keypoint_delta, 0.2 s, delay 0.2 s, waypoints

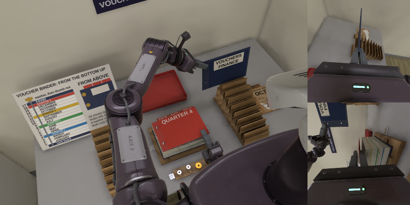R 127 934 484, -33 1 94, 6 100 1, 8. L 138 750 697, 80 57 18, 33 -18 -93, 4. Base. Camera 1034, -7 82 57, 100 9 0

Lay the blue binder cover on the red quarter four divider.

R505501480500493500500503500 L390481460499499504501497496 B501499500
